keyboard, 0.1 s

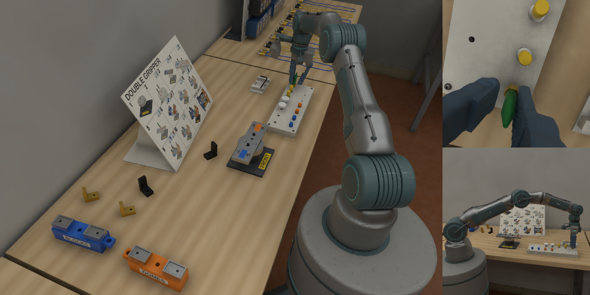R 323 782 1290, 0 100 0, -92 0 39, 20. Base. Camera 1695, 2 67 74, 100 -3 0

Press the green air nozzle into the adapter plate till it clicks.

> x20
